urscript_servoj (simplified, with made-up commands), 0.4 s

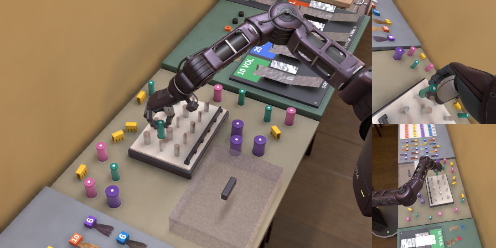R joints 118 41 -119 91 79 -57 59, 604 -184 150, 0 0 -100, 100 -6 0, 15, tips 13 25 104, 20 51 105, 5 54 105, -8 34 48, -18 35 43. Torso joints 549. Base. Camera 492 725 1049, 4 -71 -70, -100 -4 -1
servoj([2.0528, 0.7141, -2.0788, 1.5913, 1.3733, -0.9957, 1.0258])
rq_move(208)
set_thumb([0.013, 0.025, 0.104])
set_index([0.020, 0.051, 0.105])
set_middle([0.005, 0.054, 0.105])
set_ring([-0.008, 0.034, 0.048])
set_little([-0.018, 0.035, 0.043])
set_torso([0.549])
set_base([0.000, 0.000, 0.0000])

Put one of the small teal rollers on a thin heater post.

servoj([2.0512, 0.7180, -2.0806, 1.5910, 1.3684, -0.9968, 1.0218])
rq_move(253)
set_thumb([0.013, 0.033, 0.102])
set_index([0.019, 0.049, 0.104])
set_middle([0.005, 0.050, 0.103])
set_ring([-0.009, 0.035, 0.047])
set_little([-0.018, 0.034, 0.043])
